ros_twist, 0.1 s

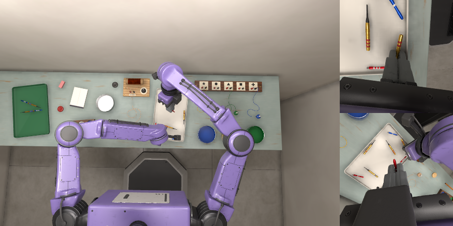R 481 -97 226, -44 -2 -90, -72 61 34, 5. L 369 -49 26, 0 -1 -100, -95 32 -1, 6. Base. Camera 341 -89 1169, 13 -1 -99, 2 -100 1

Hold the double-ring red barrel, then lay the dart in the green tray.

right_twist: {linear: {x: 0.000, y: 0.000, z: 0.000}, angular: {x: 0.00, y: 0.00, z: 0.00}}
right_gripper: {position: 0.000}
left_twist: {linear: {x: 0.095, y: 0.068, z: 0.152}, angular: {x: -0.57, y: -0.64, z: 0.15}}
left_gripper: {position: 0.000}
cmd_vel: {linear: {x: 0.000, y: 0.000}, angular: {z: 0.00}}
